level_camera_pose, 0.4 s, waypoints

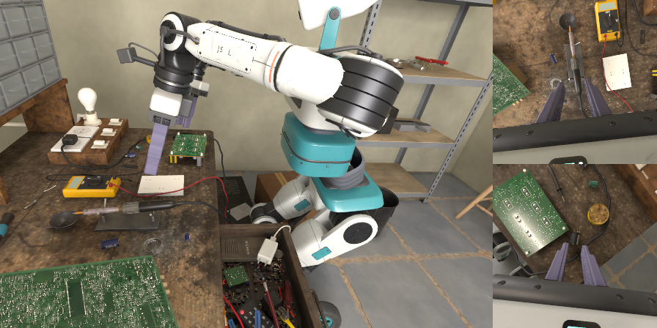R -201 424 975, -20 95 -25, -78 0 63, 27. L -168 312 504, -26 96 -3, -13 0 99, 42. Base. Camera 486, 5 51 86, 100 -9 0
R450606494480595475422500563027 L458578376474596497487500599042 B500500500

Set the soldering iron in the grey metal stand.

R448617490472591469425500567025
